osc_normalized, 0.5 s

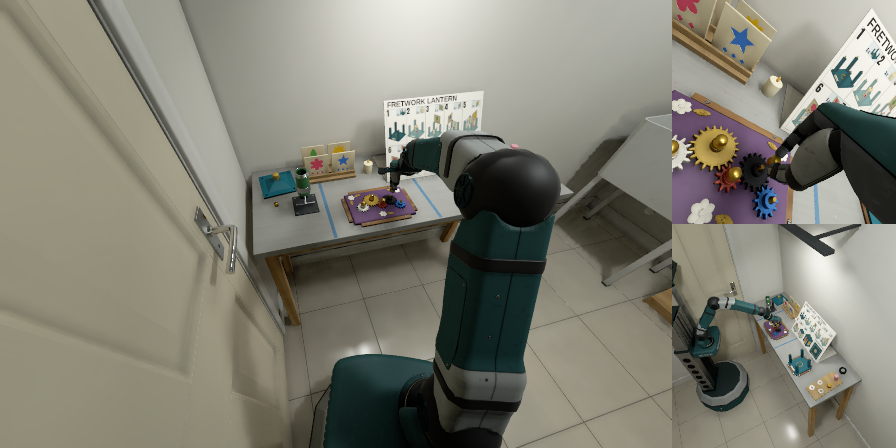R 685 70 78, 0 0 -100, 100 9 0, 3, tips 15 34 124, 16 59 124, 7 45 62. Base. Head 8 49. Camera 17 183 622, 65 9 -75, 13 -99 0

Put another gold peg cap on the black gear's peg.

[-0.006, 0.000, -0.119, 0.000, 0.000, 0.000, 1.00, 0.000, 0.000, 0.000, 0.000, 0.000, 0.000, 0.000, 0.000, 0.000, 0.000, 0.000, 0.000, 0.000, 0.000]
